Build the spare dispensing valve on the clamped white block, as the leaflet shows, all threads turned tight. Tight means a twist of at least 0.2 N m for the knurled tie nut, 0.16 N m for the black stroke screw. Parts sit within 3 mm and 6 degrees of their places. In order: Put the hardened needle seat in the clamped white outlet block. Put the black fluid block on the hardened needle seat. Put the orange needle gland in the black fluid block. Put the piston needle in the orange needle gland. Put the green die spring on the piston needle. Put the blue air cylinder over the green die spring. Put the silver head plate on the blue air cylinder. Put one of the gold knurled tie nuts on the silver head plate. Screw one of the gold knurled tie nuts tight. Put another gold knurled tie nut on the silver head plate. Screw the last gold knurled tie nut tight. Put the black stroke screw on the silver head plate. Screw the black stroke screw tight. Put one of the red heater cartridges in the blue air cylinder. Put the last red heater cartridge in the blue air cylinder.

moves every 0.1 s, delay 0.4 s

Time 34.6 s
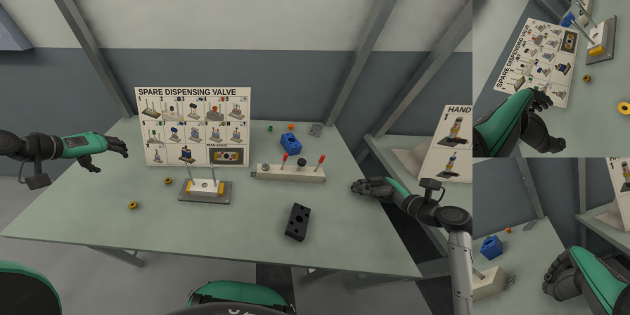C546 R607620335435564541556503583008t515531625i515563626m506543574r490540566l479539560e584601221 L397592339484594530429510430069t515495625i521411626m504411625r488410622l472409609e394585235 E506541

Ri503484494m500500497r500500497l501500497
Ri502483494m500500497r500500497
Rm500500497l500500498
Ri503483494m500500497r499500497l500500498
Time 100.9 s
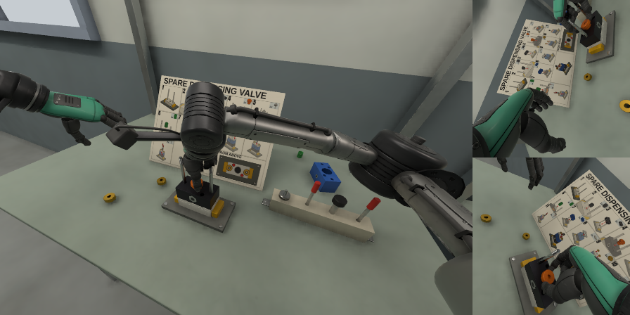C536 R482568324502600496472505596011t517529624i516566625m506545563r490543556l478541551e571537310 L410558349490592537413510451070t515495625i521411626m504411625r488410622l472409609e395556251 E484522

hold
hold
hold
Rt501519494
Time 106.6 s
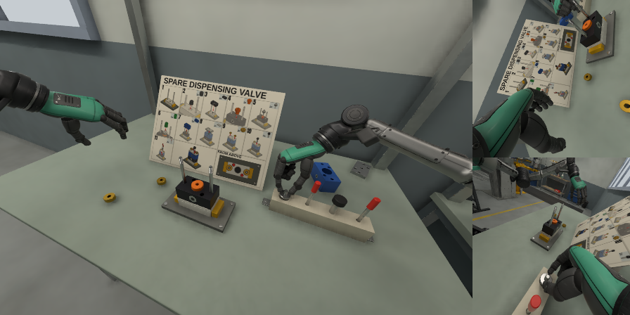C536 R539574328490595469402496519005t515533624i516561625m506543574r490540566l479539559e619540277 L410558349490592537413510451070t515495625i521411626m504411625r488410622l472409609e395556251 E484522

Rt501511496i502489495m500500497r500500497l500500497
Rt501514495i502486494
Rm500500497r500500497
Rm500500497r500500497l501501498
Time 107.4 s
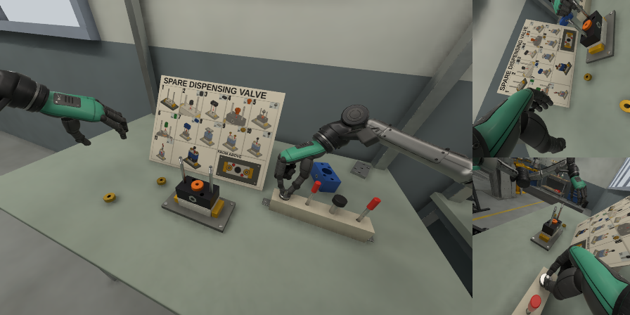C536 R539574328490595469402496519000t515536624i516556625m507543571r490540563l479539556e619540276 L410558349490592537413510451070t515495625i521411626m504411625r488410622l472409609e395556251 E484522

Rt500503499i500497499m500500499r500501500
R500500500500499501500t499500500i500500499m500500502r500499502l500500501
Rt500499500i500501500
R500500500500500500500t500499500i500502500
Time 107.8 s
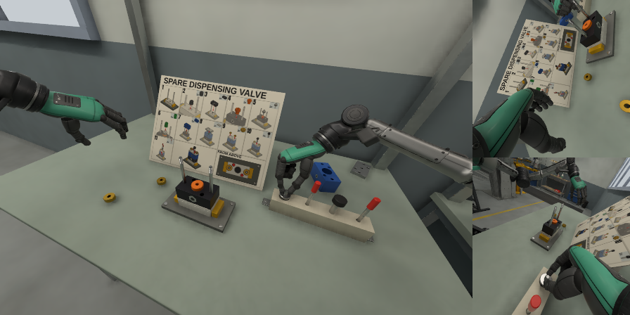C536 R539573328490595469402496519000t515535624i516557625m507544567r490541559l479540554e619540276 L410558349490592537413510451070t515495625i521411626m504411625r488410622l472409609e395556251 E484522

R500499499t500498500i500502500
Ri500502500
R500499499i499502500
Rt500499500i499502500m500500502r500500502l501499502
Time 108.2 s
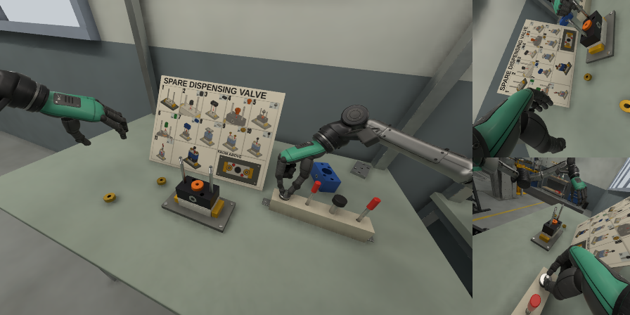C536 R539574328489595469402495518002t515534624i516558625m507544568r490540560l478540554e619540277 L410558349490592537413510451070t515495625i521411626m504411625r488410622l472409609e395556251 E484522

Rm500499503l501498503
Ri500502500m500499504r500500502
Ri500501500r500500502l500500502
Rm500500502r500500502l500500502
Rm499501502r500500502
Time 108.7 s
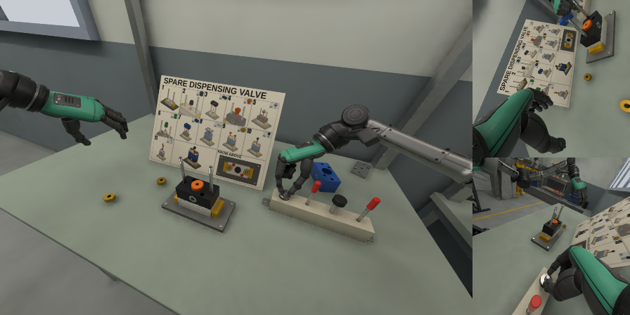C536 R539573328490595469402495518005t515532624i515561625m507544569r490540561l478540555e619540276 L410558349490592537413510451070t515495625i521411626m504411625r488410622l472409609e395556251 E484522

R500500499r500500502
Rl500501501
hold
hold
Rt500505500i500496500
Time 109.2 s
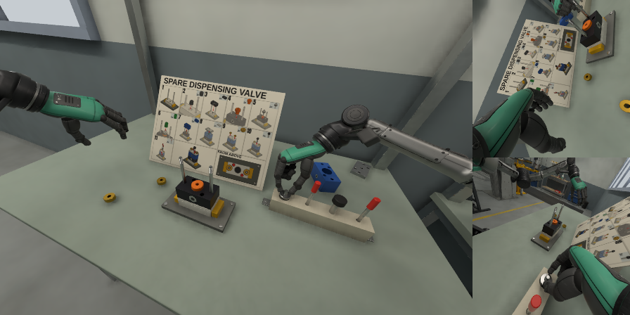C536 R539573328490595469402495518006t515532624i516562625m506543573r490540564l479538559e619540276 L410558349490592537413510451070t515495625i521411626m504411625r488410622l472409609e395556251 E484522

hold
Rt500505500i500495500
Rt500499500
Rt501505498i501495498m500500499
Rt502511496i502490496m500500497r500500497l501500498
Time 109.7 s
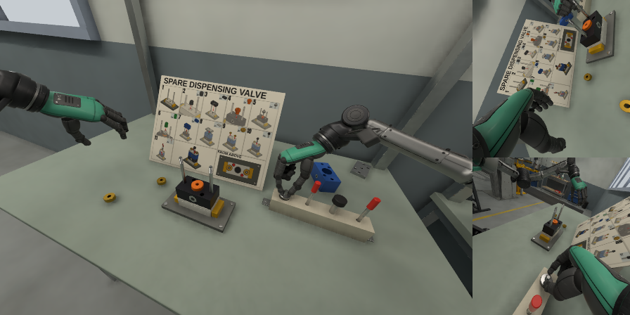C536 R539574328490595469402495518003t515534624i516560625m506544574r490540566l478539559e619540276 L410558349490592537413510451070t515495625i521411626m504411625r488410622l472409609e395556251 E484522

Rt502516495i502488495
Rt501514495m500500497r500500497l501500497
Rm500500497r500500497
Rm500500497r500500497l500500498
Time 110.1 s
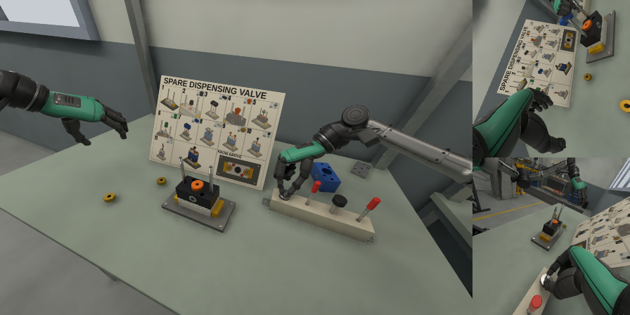C536 R539573328490595469402495518000t515535624i516557625m506544574r490540566l478539559e619540276 L410558349490592537413510451070t515495625i521411626m504411625r488410622l472409609e395556251 E484522

Ri502488496m500500497r500500497l500500498
hold
Rm500500497r500501497l500501498
R500493500
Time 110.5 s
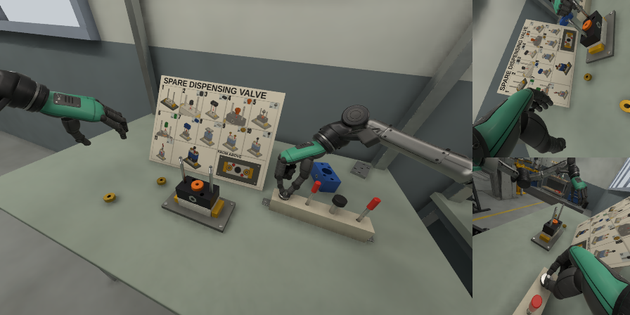C536 R539574328490595469402495518000t515537624i516557625m506544570r490540561l479539556e619540276 L410558349490592537413510451070t515495625i521411626m504411625r488410622l472409609e395556251 E484522

R500483500i502487495m500500497l500501498
R500468500
R499455499500501500500m500500497r499501499l500501498
R493450499500505500500
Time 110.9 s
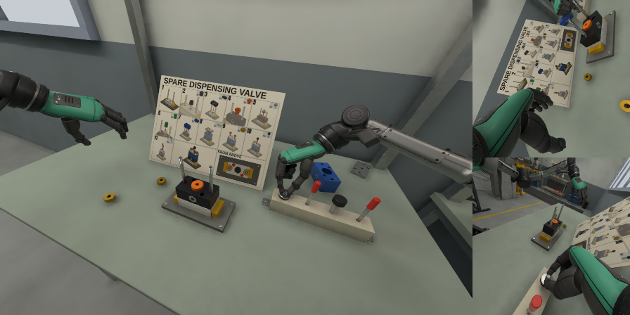C536 R539573328490595469402495518000t515537624i516558625m506544567r490540558l479540553e619540276 L410558349490592537413510451070t515495625i521411626m504411625r488410622l472409609e395556251 E484522

R483455498500510500500
R475465498500515500500t502513496r500502499
R471475498500518500500
R469481498500520500500
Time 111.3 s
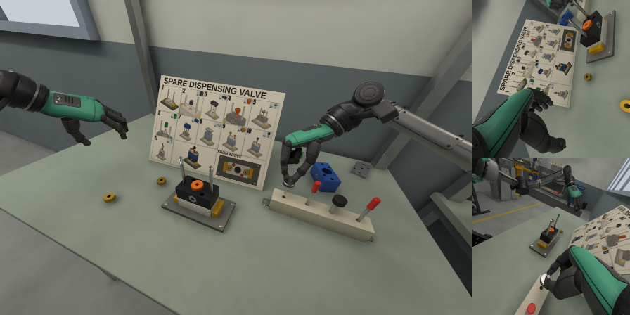C536 R539559328489595469402495520000t515537624i516557625m506545563r490541557l478541551e618539278 L410558349490592537413510451070t515495625i521411626m504411625r488410622l472409609e395556251 E484522

R469483497500520501500
R469483497500520501500
R469483497500520500500
R469484497501520500500e487490515
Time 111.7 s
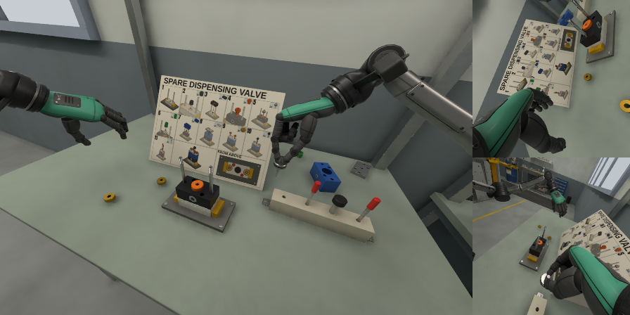C536 R528546327483595472409495540000t515537624i516557625m506545563r490543556l478542551e616537281 L410558349490592537413510451070t515495625i521411626m504411625r488410622l472409609e395556251 E484522

R469485497501520501500
R469486497501520501500
R469488497500520500500
R469490497500520500500
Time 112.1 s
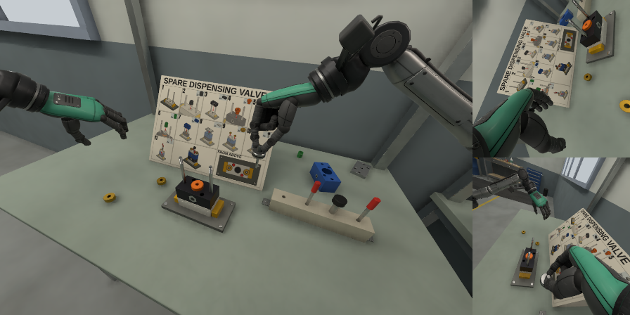C536 R515539326476594478424495565000t515537624i516557625m506545563r490543556l478542551e612536286 L410558349490592537413510451070t515495625i521411626m504411625r488410622l472409609e395556251 E484522

R469492497501520501500
R469494497501520501500
R469496497501520500500
R470505497501518500500
